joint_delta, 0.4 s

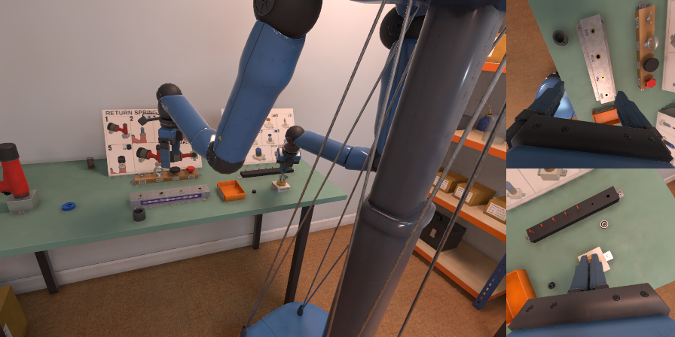R joints -13 -15 109 -22 -74 -132, 429 -217 98, 41 -27 -87, -54 -84 0, 7. L joints 3 18 95 0 -109 -136, 551 243 201, 8 0 -100, 74 -67 5, 94. Torso joints 779. Base. Camera -294 581 603, 68 -59 -43, -62 -78 8

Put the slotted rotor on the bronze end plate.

R502500492500507502493
